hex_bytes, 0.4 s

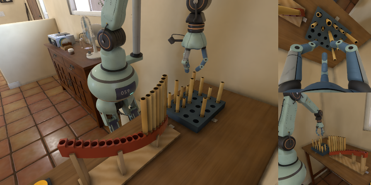R 207 278 633, -1 100 0, 73 1 68, 36, tips 0 -27 147, 22 13 146, -23 13 147. Base. Camera 520, -3 52 85, 100 7 0

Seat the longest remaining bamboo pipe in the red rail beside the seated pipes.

85897599B804816802BE5800800800800800800800800800800800800
